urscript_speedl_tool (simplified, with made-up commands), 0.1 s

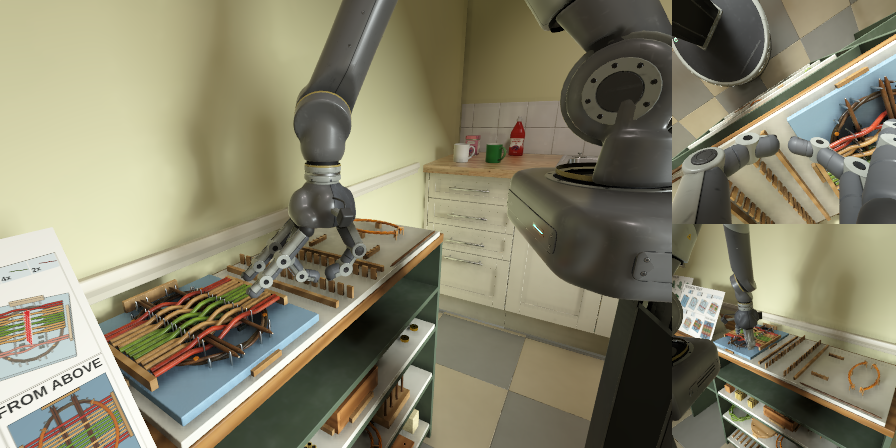R -35 289 581, -5 100 -2, -94 -5 -35, 9, tips 0 -18 158, 30 124 158, 0 15 161, -30 125 157. Base. Camera 390, -1 31 95, 100 4 0

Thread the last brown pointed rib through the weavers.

speedl(in_tool([-0.147, -0.180, -0.008, -0.02, -0.03, 0.73]), a=5)
rq_move(239)
set_thumb([0.000, 0.000, 0.000])
set_index([0.000, 0.000, 0.000])
set_middle([0.000, 0.000, 0.000])
set_ring([0.000, 0.000, 0.000])
set_base([0.000, 0.000, 0.00])
